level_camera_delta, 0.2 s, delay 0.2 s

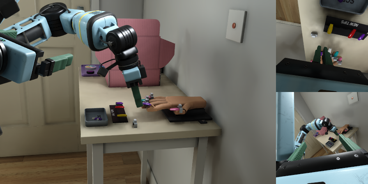R -179 102 536, 26 7 96, 92 29 -27, 110. L 14 332 882, 28 96 3, -13 1 99, 9. Camera 399, 1 32 95, 100 -4 0

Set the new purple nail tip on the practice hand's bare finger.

R500500500 L505507501501500494499
